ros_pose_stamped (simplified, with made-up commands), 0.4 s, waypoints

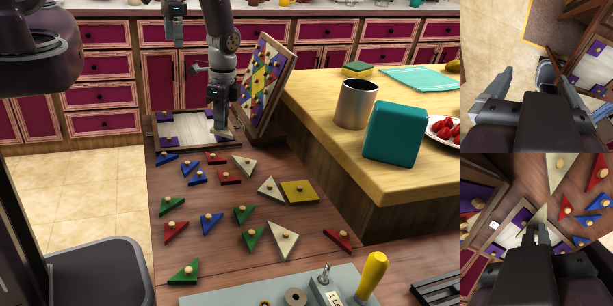R 457 -106 74, 0 -1 -100, -71 -70 1, 12. L 450 283 196, 1 0 -100, 0 -100 0, 94. Base. Camera 132 -820 502, 37 74 -55, 91 -42 5
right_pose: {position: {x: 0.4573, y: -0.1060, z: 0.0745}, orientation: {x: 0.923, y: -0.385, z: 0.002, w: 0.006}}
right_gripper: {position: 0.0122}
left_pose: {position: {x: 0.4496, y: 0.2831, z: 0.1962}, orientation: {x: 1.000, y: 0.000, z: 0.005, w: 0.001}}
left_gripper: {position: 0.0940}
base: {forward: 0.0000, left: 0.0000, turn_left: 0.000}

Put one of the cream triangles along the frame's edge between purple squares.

right_pose: {position: {x: 0.4887, y: -0.0252, z: 0.0673}, orientation: {x: 0.915, y: -0.403, z: 0.002, w: 0.001}}
right_gripper: {position: 0.0000}
left_pose: {position: {x: 0.4499, y: 0.2833, z: 0.1960}, orientation: {x: 1.000, y: 0.000, z: 0.005, w: 0.001}}
base: {forward: -0.0002, left: 0.0000, turn_left: 0.000}
